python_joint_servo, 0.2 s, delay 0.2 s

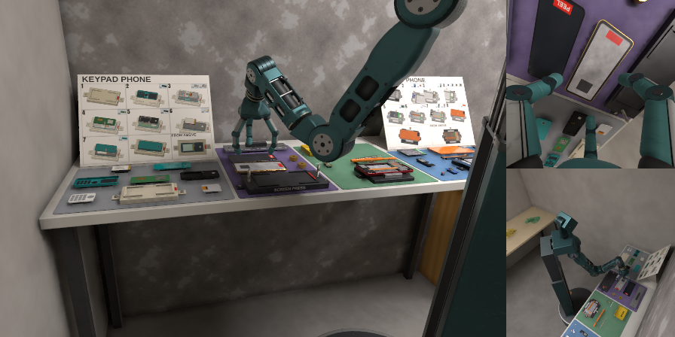R joints 12 22 109 -24 -97 -151, 496 -135 883, 0 1 -100, -62 78 0, 96, tips 0 -57 152, 49 28 153, -49 28 153. Torso joints 638. Base. Camera 58 758 1198, 41 -84 -36, -89 -45 3
arm.servo_j([0.215, 0.382, 1.902, -0.415, -1.696, -2.638])
arm.gripper.move(0.096)
arm.move_thumb(0.000, -0.057, 0.152)
arm.move_index(0.049, 0.028, 0.153)
arm.move_middle(-0.049, 0.028, 0.153)
torso.move(0.638)
base.move(0.000, 0.000, 0.000)

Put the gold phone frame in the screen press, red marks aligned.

arm.servo_j([0.240, 0.295, 1.957, -0.400, -1.659, -2.643])
arm.gripper.move(0.097)
arm.move_index(0.049, 0.029, 0.153)
arm.move_middle(-0.049, 0.028, 0.152)
